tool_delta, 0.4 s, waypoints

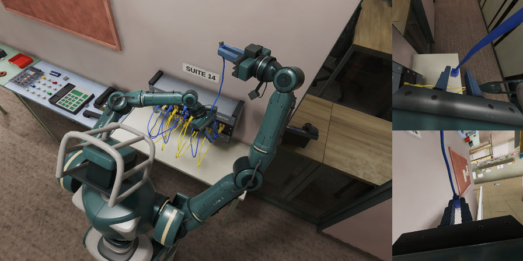R 99 398 581, -71 12 70, -70 0 -71, 14. L 114 839 571, 53 72 -44, -66 3 -75, 34. Base. Camera 1929, 3 81 59, 100 -4 0

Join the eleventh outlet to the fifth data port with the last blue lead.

R500500500500500500486 L499500500500500500466 B500500500
